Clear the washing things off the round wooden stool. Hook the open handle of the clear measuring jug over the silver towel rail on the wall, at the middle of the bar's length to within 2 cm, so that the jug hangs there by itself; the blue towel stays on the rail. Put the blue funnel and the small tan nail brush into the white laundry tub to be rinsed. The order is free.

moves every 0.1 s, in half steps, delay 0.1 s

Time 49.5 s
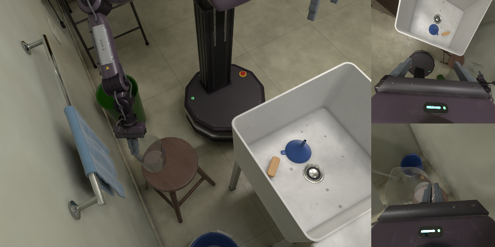C562 R425759356502582442401507507006e409658457 L587656421499598480427486433110e618577508

R501456503e501460498 L501458504e499458496
R501456503e501458496 L501458504e499458496
R501456503e499458496 L503460503e499458496
R501456503e501458496 L503458503e498458495
R501456503e501458498 L501458504e497458497
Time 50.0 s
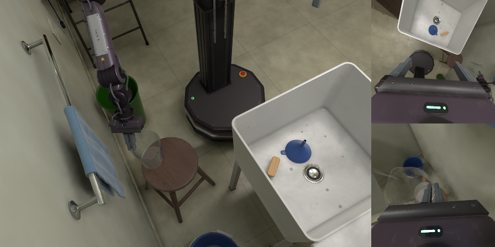C562 R425748356502582442401507507006e409646456 L587645421499598480427486433110e618565508

R501460503e501460496 L501460504e498460495
R501466504e500462494 L501468504e501462492
R501474503e500470494 L501478503e501468492
R501482503e502482494 L501486503e500480494
R501490503
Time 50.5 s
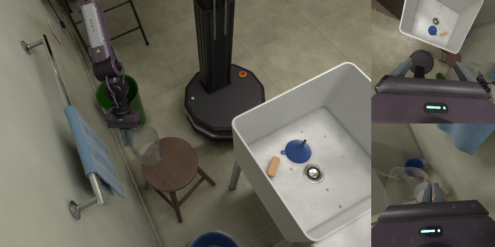C562 R425740356502582442401507507006e409638456 L587637421499598480427486433110e618557507

hold
L502496505
hold
hold
R507472504501488504500
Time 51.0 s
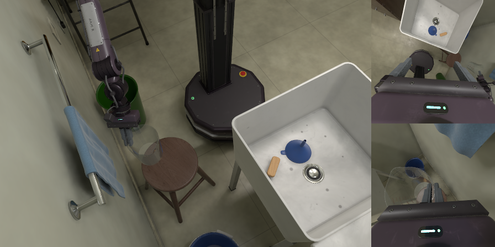C562 R425739356502582442401507507006e409637456 L587636421499598480427486433110e619556507

R513448506504478508500
R516434508507472511500e495480513
R517430506507470511500e496482511
R518426504505468510500e497482508
R517426506505468510500e498484506
